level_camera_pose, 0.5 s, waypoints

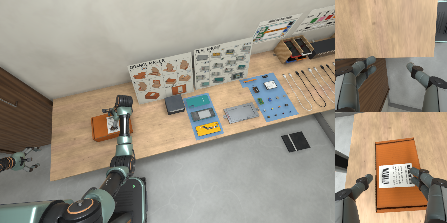R -373 941 342, -54 82 -16, -22 4 97, 81, tips 0 -49 146, 12 47 146, -12 52 146. L -780 950 128, 6 95 29, 9 29 -95, 66, tips 0 42 145, 12 -41 147, -12 -41 147. Base. Camera 1094, -3 92 39, 100 3 0
R407735335446582484478504597081t500500500i500500500m500500500 L305738282506595529509529405066t500500500i500500500m500500500 B500500500

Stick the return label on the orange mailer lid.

R427728320445582487478501597080t500499500m500496500
